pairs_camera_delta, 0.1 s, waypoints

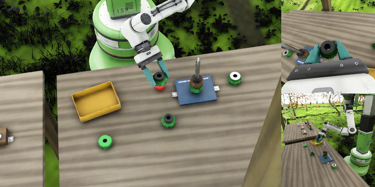R 75 -58 1650, 47 88 7, -84 47 -25, 55. Base. Camera 1522, -6 -56 -83

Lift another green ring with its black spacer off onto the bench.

position x=-17 y=+30 z=+35 rotation rx=-0.2 ry=-1.7 rz=-2.4 grip=-8 | base forward=+1 left=+0 turn_left=+0.0
